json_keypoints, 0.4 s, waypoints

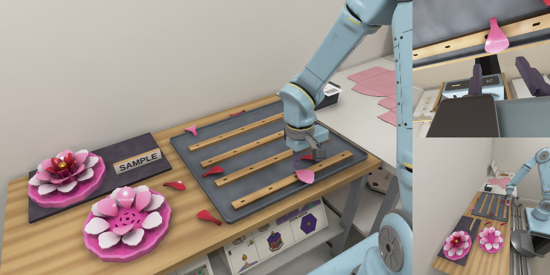R 399 -58 89, -13 1 -99, -3 -100 -1, 56. Base. Camera -27 386 615, 74 -32 -59, -45 -89 -8
{"arm": {"points": [414.7, -59.4, 207.7, 400.4, -20.2, 89.0, 398.2, -95.7, 88.4]}, "base": [0.0, 0.0, 0.000]}

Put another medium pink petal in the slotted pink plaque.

{"arm": {"points": [411.0, -67.2, 193.8, 395.5, -27.8, 75.4, 394.7, -103.4, 74.5]}, "base": [0.0, -0.1, 0.000]}
